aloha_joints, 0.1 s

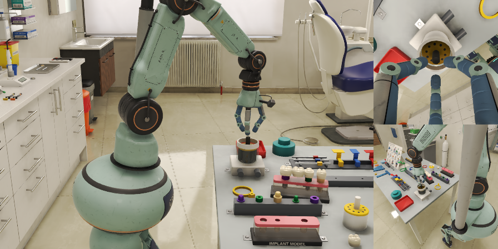R joints -30 8 120 -5 46 -168, 330 191 1021, 0 0 -100, -93 -37 0, 31, tips 0 -23 146, 20 12 146, -20 12 146. Torso joints 285. Base. Camera 271 -1322 1540, -10 94 -32, 99 11 0
[-0.522, 0.132, 2.097, -0.087, 0.808, -2.937, 0.22, 0.000, -0.023, 0.146, 0.020, 0.012, 0.146, -0.020, 0.012, 0.146, 0.285, 0.000, 0.000, 0.000]

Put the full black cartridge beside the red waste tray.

[-0.520, 0.142, 2.098, -0.088, 0.799, -2.937, 0.22, 0.000, -0.023, 0.147, 0.021, 0.012, 0.147, -0.021, 0.012, 0.147, 0.285, 0.000, 0.000, 0.000]
